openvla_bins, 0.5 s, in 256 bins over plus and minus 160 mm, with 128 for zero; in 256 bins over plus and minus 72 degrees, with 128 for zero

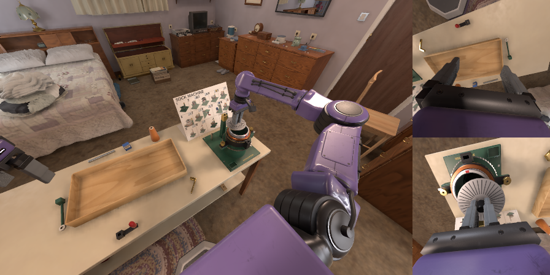R 159 -89 726, 0 68 73, -83 40 -38, 17. L -470 106 358, 0 68 73, -100 6 -6, 94. Base. Head -32 47. Camera 1484, 0 -68 -73

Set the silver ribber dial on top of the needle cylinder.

137 132 133 128 129 128 0 128 128 128 128 128 128 255 128 128 128 128 128
